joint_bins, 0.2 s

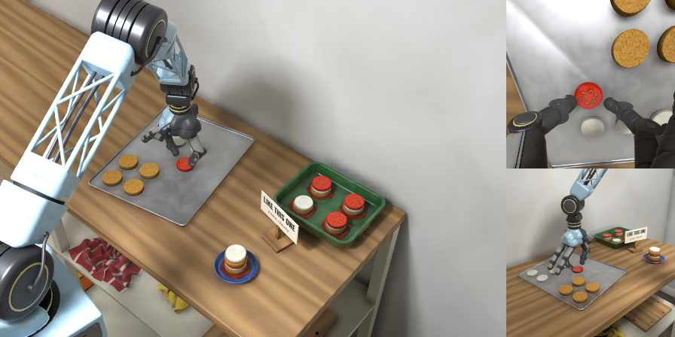R joints -21 55 14 91 -19 36 -58, 690 374 907, 0 2 -100, -21 98 2, 43, tips 0 -34 176, 30 125 157, 0 32 178, -30 124 157. Torso joints 641. Base. Camera -40 -786 2195, 46 54 -70, 76 -64 1

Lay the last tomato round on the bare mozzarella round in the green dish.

127 131 127 128 127 126 129 57 128 130 128 128 128 128 128 126 128 128 128 128 128 128 128 128
